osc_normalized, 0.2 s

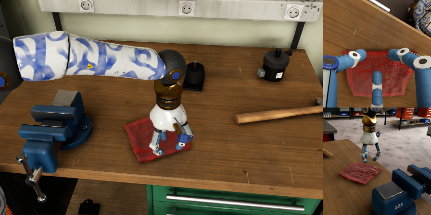R 398 -465 950, 1 1 -100, -11 99 1, 42, tips 0 -29 147, 25 14 146, -25 14 146. Camera -132 -603 1571, 72 21 -67, 27 -96 -1

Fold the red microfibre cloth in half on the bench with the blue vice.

[-0.008, 0.003, -0.034, 0.000, 0.000, 0.000, 0.40, 0.000, 0.000, 0.000, 0.000, 0.000, 0.000, 0.000, 0.000, 0.000]
